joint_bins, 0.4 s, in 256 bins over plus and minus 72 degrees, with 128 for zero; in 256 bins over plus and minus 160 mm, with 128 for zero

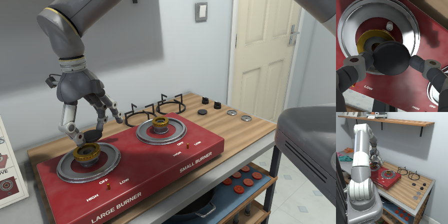R joints -76 45 -9 74 -13 73 76, 283 625 985, 0 -1 -100, 86 -51 0, 53, tips 0 -40 176, 30 97 176, 0 36 177, -30 95 177. Torso joints 780. Base. Camera -275 455 1289, 90 -8 -43, -12 -99 -6

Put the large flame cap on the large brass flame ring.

125 130 129 125 127 129 127 64 128 128 128 128 128 128 128 128 128 128 128 128 128 128 128 128
